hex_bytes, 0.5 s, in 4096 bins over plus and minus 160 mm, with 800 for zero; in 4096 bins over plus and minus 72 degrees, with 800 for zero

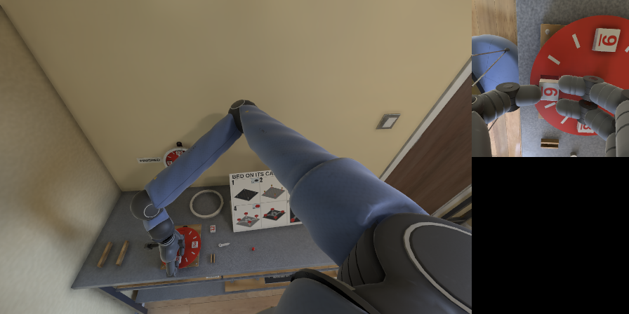R -244 786 285, 0 100 0, -8 0 100, 17, tips 0 -22 159, 15 18 160, -15 18 160. Base. Camera 838, 0 63 77, 100 0 0

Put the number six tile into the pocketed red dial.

8107F981C800800800FBF800800800800800800800800800800800800
